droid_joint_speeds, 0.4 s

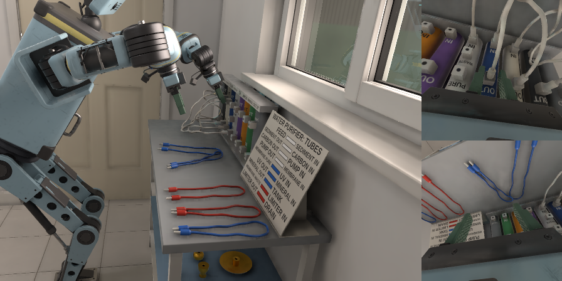R joints 146 45 -104 134 -96 83 -86, 437 -175 210, 38 -4 -93, 9 100 -1, 84. L joints 135 23 -108 87 -104 66 -111, 656 101 175, 49 -1 -87, 2 100 0, 28. Torso joints 366. Base. Camera 270 -1324 524, 22 91 -35, 97 -21 8

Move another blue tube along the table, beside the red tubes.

[-0.05, -0.16, -0.01, -0.03, -0.01, 0.00, 0.15, 0.24, 0.14, 0.07, -0.04, 0.21, 0.04, 0.06, 0.16, 0.75, 0.001, 0.000, 0.000, 0.000]
